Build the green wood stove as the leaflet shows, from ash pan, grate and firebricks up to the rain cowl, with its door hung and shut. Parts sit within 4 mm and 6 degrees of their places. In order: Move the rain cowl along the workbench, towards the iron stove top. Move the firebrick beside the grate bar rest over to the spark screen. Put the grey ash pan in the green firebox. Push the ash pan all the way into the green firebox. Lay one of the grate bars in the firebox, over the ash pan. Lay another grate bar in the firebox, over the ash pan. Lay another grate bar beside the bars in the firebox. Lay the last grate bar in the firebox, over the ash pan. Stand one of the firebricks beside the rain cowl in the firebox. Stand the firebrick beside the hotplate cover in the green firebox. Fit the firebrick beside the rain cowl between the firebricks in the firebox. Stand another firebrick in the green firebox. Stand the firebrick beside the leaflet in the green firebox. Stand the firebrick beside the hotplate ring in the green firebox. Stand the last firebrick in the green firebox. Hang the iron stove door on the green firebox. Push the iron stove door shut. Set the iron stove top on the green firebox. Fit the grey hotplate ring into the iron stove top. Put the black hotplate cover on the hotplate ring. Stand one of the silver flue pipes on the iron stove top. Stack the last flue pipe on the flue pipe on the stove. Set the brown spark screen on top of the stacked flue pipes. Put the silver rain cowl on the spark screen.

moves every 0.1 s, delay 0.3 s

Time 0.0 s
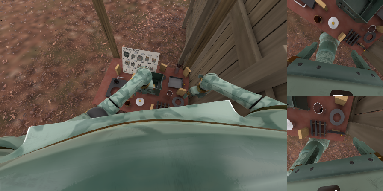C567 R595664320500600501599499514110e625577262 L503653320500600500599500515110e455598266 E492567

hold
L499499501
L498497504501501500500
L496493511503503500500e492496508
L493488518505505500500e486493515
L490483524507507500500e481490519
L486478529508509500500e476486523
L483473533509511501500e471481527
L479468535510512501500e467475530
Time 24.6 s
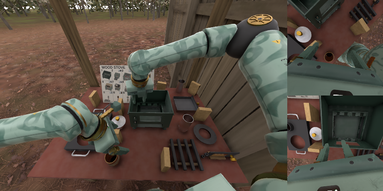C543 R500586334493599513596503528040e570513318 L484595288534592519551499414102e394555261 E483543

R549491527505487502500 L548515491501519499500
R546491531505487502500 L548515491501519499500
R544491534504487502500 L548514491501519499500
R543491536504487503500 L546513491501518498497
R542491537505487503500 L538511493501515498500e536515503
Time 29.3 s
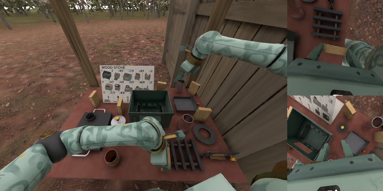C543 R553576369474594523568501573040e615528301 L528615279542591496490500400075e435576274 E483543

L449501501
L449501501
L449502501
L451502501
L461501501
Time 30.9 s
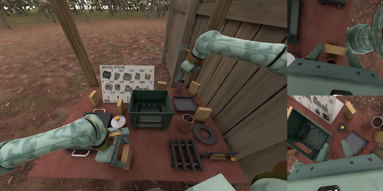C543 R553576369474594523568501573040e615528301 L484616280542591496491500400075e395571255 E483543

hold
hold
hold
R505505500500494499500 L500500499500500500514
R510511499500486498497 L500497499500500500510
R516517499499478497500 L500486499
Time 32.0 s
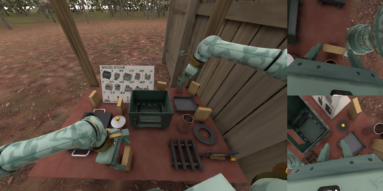C543 R560583369473595514544499590037e616531301 L485614280543590496492500400085e395572254 E483543

R524524500501469495500 L461476507498467502500
R525524501501469496500 L460477508498466502500
R526525501502469496500 L461478507498467502500
R525525501502469496500 L460477507499467502500
R525524502503469495500 L460477507499467502500
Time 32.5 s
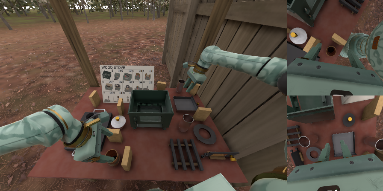C543 R573597369477597499487498599034e614536303 L470597282538592513535499406085e384557248 E483543

R526524502503468496496 L459477507498466502500
R526524502504468496500 L460477506498467502500
R525525502505469497500 L462478505499469502500
R525525503505469497500e499509501 L468482503499474502500
R525524503505469497500 L477487502499482501500
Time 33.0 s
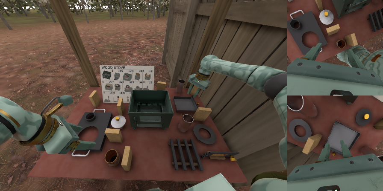C543 R587610370487599492435498576030e611543306 L449585286522593529583498444085e375543235 E483543

R524523503505469498500 L488493502499491501500
R524522503504471498497
R519518503503476498500 L500500500500499501500
R513513502503483498500
R506506501502491499500
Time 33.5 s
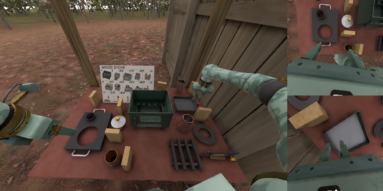C543 R600623372496600495404498528030e611549305 L435577287507594534598499481085e372536228 E483543

hold
hold
hold
hold
hold
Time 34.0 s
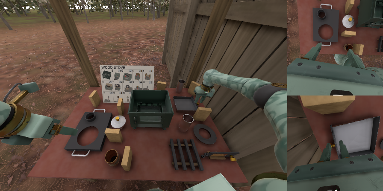C543 R606629373500600498400500501027e610552305 L434577288506594534598500482085e372536229 E483543

L500500500
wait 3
R501509500502500500500
R502519501
R502526501502501500500
R501527500
R501524499
R500520500
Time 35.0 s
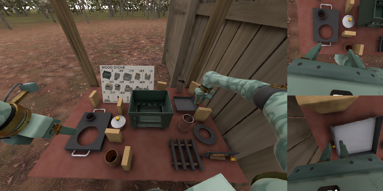C543 R606633373500600500400500502027e610554305 L434577288506594534598500482085e372536229 E483543

R500512500
hold
hold
R500499499500500500473
hold
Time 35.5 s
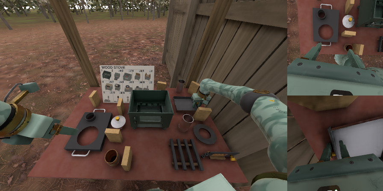C543 R606645373500600501400500503027e605561307 L434577288506594534598500482085e372536229 E483543

hold
hold
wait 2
R500488500
R499476501e510484498
R493463507e508479501
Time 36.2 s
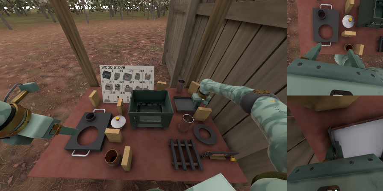C543 R606645373500600501400500502006e605561306 L434577288506594534598500482085e372536229 E483543

R487456513e501480505
R482452518e494482508
R479450520e489482511
R478450521e484482513
R478450522e479482515
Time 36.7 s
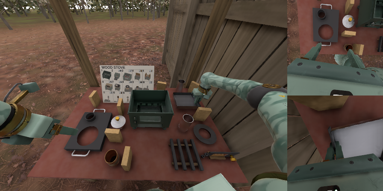C543 R604632376501600500400501502006e607553307 L434577288506594534598500482085e372536229 E483543

R477450522e474481516 L500500499
R478450521e469481516
R477450518501501501500e467479514
R476450513501504501500
R475452502501509500500
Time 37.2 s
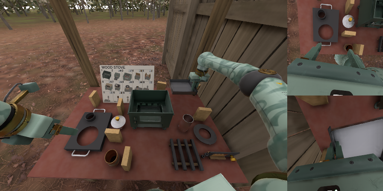C543 R593607386500600500400500503006e597544314 L434577287506594534598500482085e372535229 E483543

R474455491501514501500
R476463481501517501500
R479471474501518502500
R481478470500518502500e529485484
R483482468500518502500e526486484
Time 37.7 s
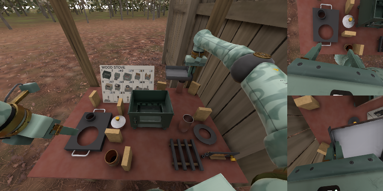C543 R580582390501600501401501515006e589533318 L435577288506594534598500482085e373536229 E483543

R484485466500519502500e525488483
R485487465500519502500
R483488464500518502500
R481489463500518502500
R479490460500518501500
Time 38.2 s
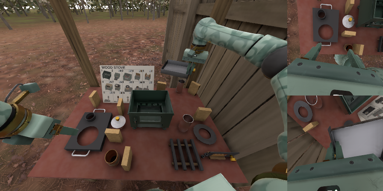C543 R570571376501600502412500548006e602525310 L434577288506594534598500482085e372536229 E483543

R476492457500518501500
R473496454500517501500
R471499452500516501500
R469503451500514501500
R468506452500512501500
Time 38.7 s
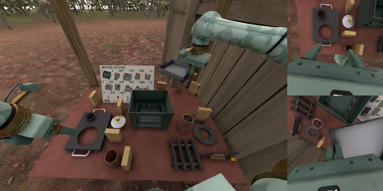C543 R560566356501600502433499575006e610520304 L434577288506594534598500482085e372536229 E483543

R468508453500511501500e494489501
R468509454500510501500
R468509453500510501500
R468509454500510501500
R468509454500510501500
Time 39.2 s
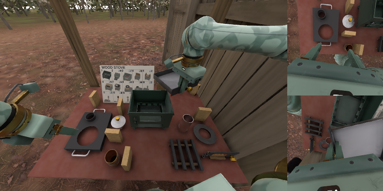C543 R544569331501600502455499589006e610516302 L434577288506594534598500482085e372536229 E483543

R468509453500510501500
R468509453500510501500
R468510454500510500500
R469515456500509500500
R471522458500508501500
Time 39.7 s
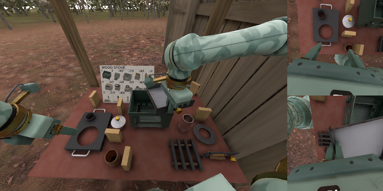C543 R527575307501600501473499596006e598509307 L434577288506594534598500482085e372536229 E483543

R476532464500507501500
R482541471501506500500
R489548480501504500500
R494551488500502501500
R498553494500501501500
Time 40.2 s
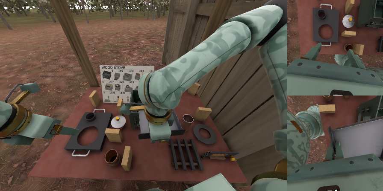C543 R512586286501600500490500599006e572504314 L434577288506594534598500482085e373536229 E483543

R500553497
R500553497
R500551497
R501541498
R502528498
